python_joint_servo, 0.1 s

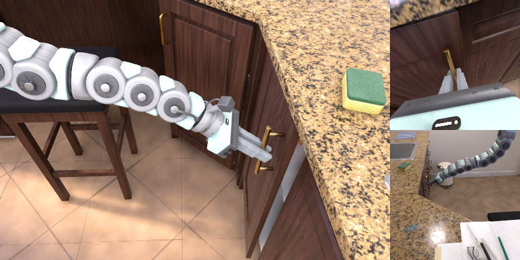R joints -4 3 4 17 -15 -8 27, 732 -64 754, 82 -14 -55, -16 -99 0, 12. Torso joints 450. Base. Camera 556 -472 1288, 2 67 -74, 100 -4 0
arm.servo_j([-0.070, 0.053, 0.069, 0.300, -0.254, -0.137, 0.464])
arm.gripper.move(0.012)
torso.move(0.450)
base.move(0.000, 0.000, 0.000)

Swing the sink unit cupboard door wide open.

arm.servo_j([-0.043, 0.007, 0.021, 0.350, -0.358, -0.164, 0.487])
arm.gripper.move(0.000)
